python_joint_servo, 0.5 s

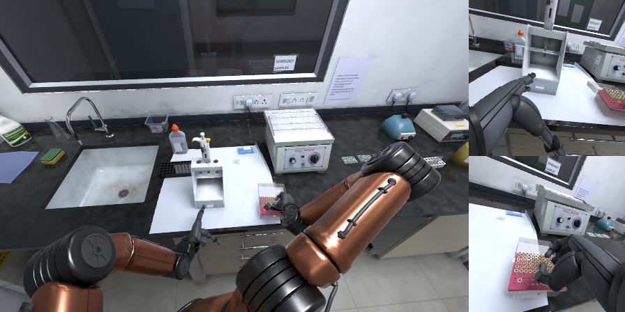R joints 110 48 32 137 -21 -59 4, 202 -514 97, 53 -2 -85, 15 -98 12, 6, tips 14 26 90, 15 53 92, 5 36 62, -9 34 55. L joints -28 87 5 101 -30 -50 49, 325 -296 81, -34 -78 -53, -92 40 0, 81, tips -3 23 95, 23 -124 78, 3 -129 86, -14 -117 87. Torso joints 281. Camera 33 -63 813, 46 -54 -70, -76 -65 0
right.servo_j([1.928, 0.843, 0.559, 2.387, -0.363, -1.025, 0.063])
right.gripper.move(0.006)
right.move_thumb(0.014, 0.026, 0.090)
right.move_index(0.015, 0.053, 0.092)
right.move_middle(0.005, 0.036, 0.062)
right.move_ring(-0.009, 0.034, 0.055)
left.servo_j([-0.488, 1.525, 0.095, 1.761, -0.531, -0.867, 0.851])
left.gripper.move(0.081)
left.move_thumb(-0.003, 0.023, 0.095)
left.move_index(0.023, -0.124, 0.078)
left.move_middle(0.003, -0.129, 0.086)
left.move_ring(-0.014, -0.117, 0.087)
torso.move(0.281)

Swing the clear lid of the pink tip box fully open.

right.servo_j([1.852, 0.679, 0.501, 2.298, -0.417, -0.698, -0.028])
right.move_thumb(0.015, 0.026, 0.090)
right.move_middle(0.005, 0.037, 0.062)
left.move_index(0.023, -0.123, 0.078)
left.move_middle(0.003, -0.128, 0.087)
left.move_ring(-0.014, -0.117, 0.086)
